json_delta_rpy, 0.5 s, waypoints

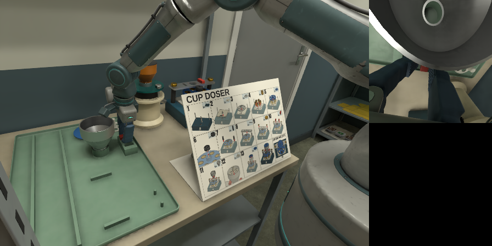R 637 368 44, 19 0 -98, 98 -2 19, 25. Base. Camera -3 557 483, 70 -50 -50, -54 -84 8

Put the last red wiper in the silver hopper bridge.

{"arm": {"position": {"x": 0.6, "y": 0.1, "z": -0.5}, "rotation": {"roll": 0.1, "pitch": -0.1, "yaw": 0.0}, "grip": 0.00}, "base": {"forward": 0.0, "left": -0.1, "turn_left": 0.0}}
